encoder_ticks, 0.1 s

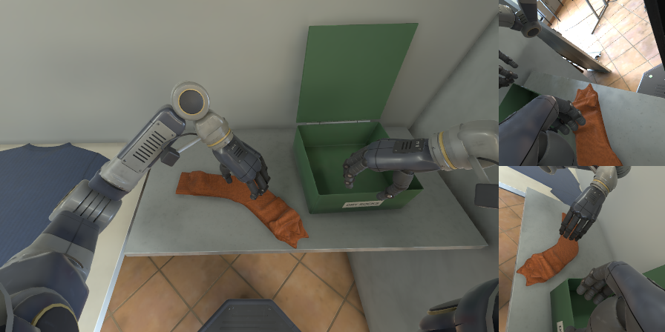R joints 77 64 -53 120 98 -99 -20, 348 -239 168, 0 0 -100, 52 85 1, 46, tips 15 17 125, 21 77 125, 4 77 125, -12 78 122, -27 80 110. L joints 23 60 -57 94 87 -100 -60, 399 19 95, 10 -1 -99, 53 85 5, 58, tips 15 -10 124, 21 -83 125, 4 -84 126, -12 -84 122, -28 -87 109. Torso joints 549. Base. Head 0 52. Camera 109 -1 544, 62 0 -78, 0 -100 0
2922,2772,1450,3417,3160,916,1822,46,15,17,125,21,77,125,4,77,125,-12,78,122,-27,80,110,2305,2730,1395,3114,3043,910,1365,58,15,-10,124,21,-83,125,4,-84,126,-12,-84,122,-28,-87,109,549,0,0,2048,2049,2635

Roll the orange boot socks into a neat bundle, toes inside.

2989,2821,1440,3338,3233,907,1700,46,15,16,125,21,77,125,4,78,126,-12,78,122,-27,80,110,2209,2756,1378,3073,3060,908,1349,58,15,-10,124,21,-83,125,4,-84,125,-12,-84,122,-28,-86,109,550,0,0,2048,2049,2635
